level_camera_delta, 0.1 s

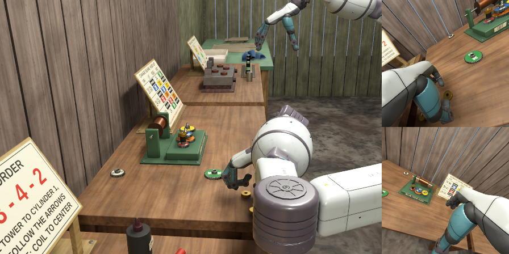R 330 251 1593, 0 100 0, -95 0 32, 119, tips 21 -14 152, 30 130 154, 6 130 155. L 146 607 1088, -1 100 1, 100 1 -2, 26, tips 24 -26 133, 25 -90 135, 9 -54 93. Camera 1483, -1 34 94, 100 4 0

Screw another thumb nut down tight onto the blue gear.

R500500500 L500504500500500500499t500498500i500501500m500500500
